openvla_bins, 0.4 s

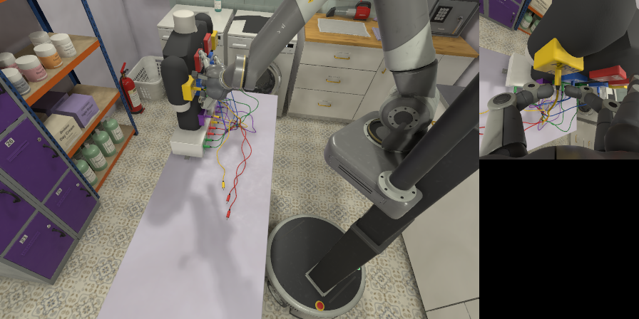R -138 -264 903, -55 -8 83, 14 -99 0, 17, tips 0 -21 158, 30 124 157, 0 19 160, -30 125 157. Base. Camera 887, 3 -64 -76

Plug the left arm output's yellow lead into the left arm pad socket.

142 148 92 128 120 103 27 128 128 129 128 128 128 128 128 128 128 128 128 128 128 128
